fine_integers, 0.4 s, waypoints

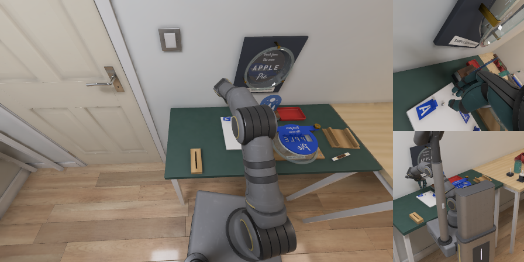R 599 39 884, 0 0 -100, 46 -89 0, 15, tips 12 25 104, 20 53 106, 6 53 106. Base. Camera 13 169 1461, 59 8 -80, 13 -99 0
59898,3908,88369,-30523,-7399,-32,1478,1239,2546,10424,2004,5256,10562,574,5312,10551,0,0,0

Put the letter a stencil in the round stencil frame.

60220,5386,86304,-31447,-725,-20,1494,1233,2553,10425,2005,5249,10562,592,5356,10609,5,0,-1
